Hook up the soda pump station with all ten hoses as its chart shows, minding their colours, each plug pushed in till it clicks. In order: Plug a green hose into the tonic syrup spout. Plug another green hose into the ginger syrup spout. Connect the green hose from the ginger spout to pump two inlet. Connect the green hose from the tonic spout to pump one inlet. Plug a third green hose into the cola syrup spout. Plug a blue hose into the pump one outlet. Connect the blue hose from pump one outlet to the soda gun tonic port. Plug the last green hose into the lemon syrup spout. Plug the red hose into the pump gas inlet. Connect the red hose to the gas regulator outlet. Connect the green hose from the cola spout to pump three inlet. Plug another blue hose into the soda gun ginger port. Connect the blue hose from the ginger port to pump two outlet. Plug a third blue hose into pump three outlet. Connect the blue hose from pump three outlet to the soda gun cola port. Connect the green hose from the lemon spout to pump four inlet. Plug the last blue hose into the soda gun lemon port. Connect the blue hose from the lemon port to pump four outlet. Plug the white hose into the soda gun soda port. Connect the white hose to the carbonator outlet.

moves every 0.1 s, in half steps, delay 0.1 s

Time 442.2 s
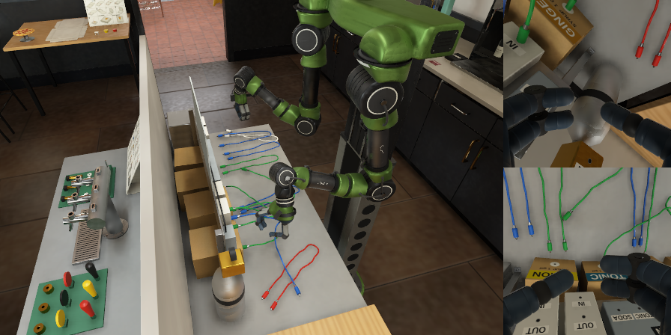C542 R485721586504598483543483411023t500479630i512520630m488519630e560703550 L510735420452587488577536447023t500521630i512480631m488481630e606700449

L566488430500428520500
L589492447499432517500
L577506459506436512500
L548524464514442505500
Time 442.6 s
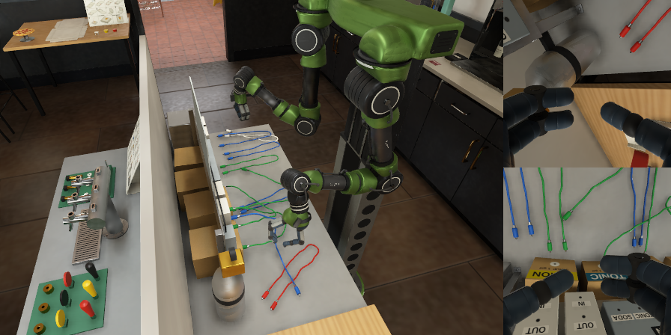C542 R485721586504598483543483411023t500479630i512520630m488519630e560703550 L523734409452582468588545484023t500521630i512480631m488481630e615697456

L528560471519456495500
L526592482523470483500
L535612494525480477500
L545616504524484476500
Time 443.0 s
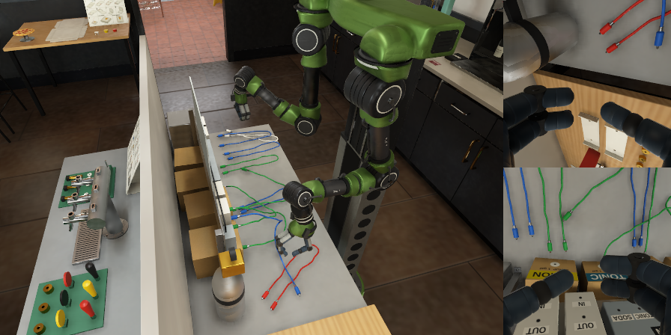C542 R485721586504598483543483411023t500479630i512520630m488519630e561703550 L528745405463587468591541508023t500521630i512480631m488481630e610698459

L555614510522488474500
L559612512521488473500
L545616510522488471500
L526620505520488470500
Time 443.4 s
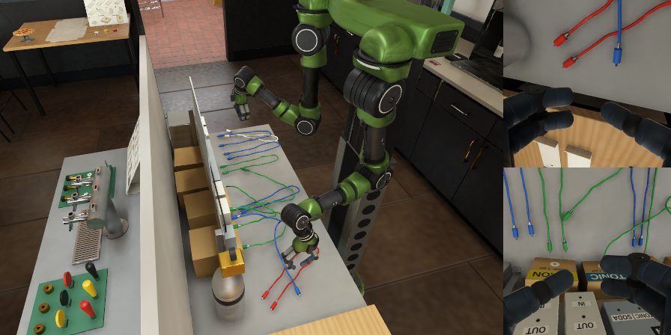C542 R485721586504598483543483411023t500479630i512520630m488519630e560703550 L537766407480596479595524521023t500521630i512480631m488481630e606699460

L509624502519490469500
L501624498519490469500
L498612499513494477500
L500592500507496488500
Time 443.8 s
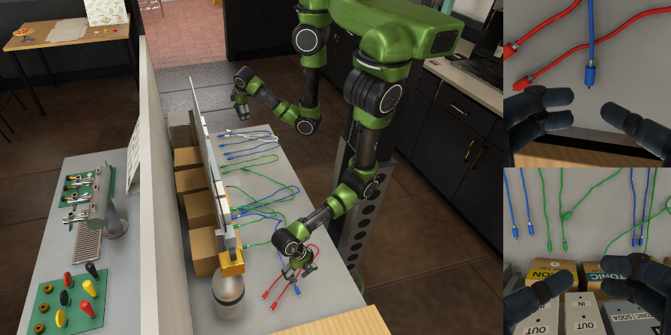C542 R485721586504598483543483411023t500479630i512520630m488519630e561703550 L539792407501600491596502530023t500521630i512480631m488481630e590703450

L503556502
L504524501
hold
hold
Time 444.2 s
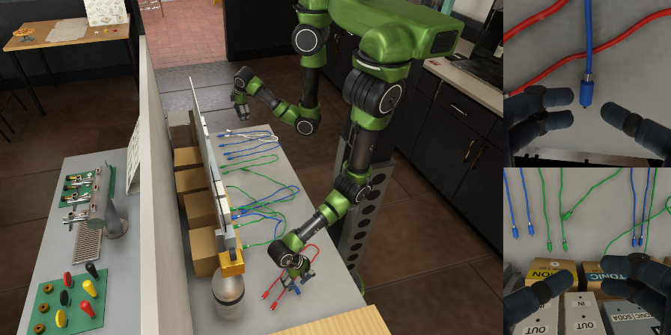C542 R485721586504598483543483411023t500479630i512520630m488519630e561703549 L540799407503600492595500530023t500521630i512480631m488481630e586703448

L500500500
L500504500
L500518500
L502534501502500501500
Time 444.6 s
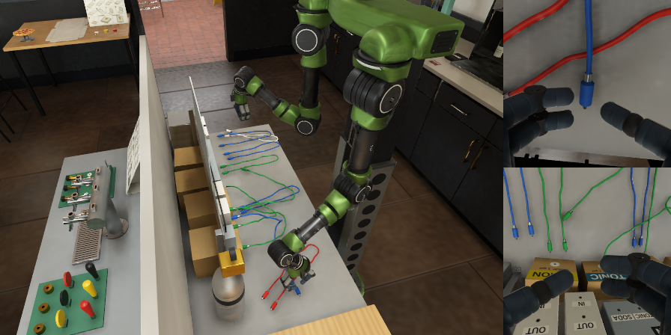C542 R485721586504598483543483411023t500479630i512520630m488519630e561703550 L540799407503600492595500530023t500521630i512480631m488481630e586703448

L500542503
L502540501
L502534501
L502528501
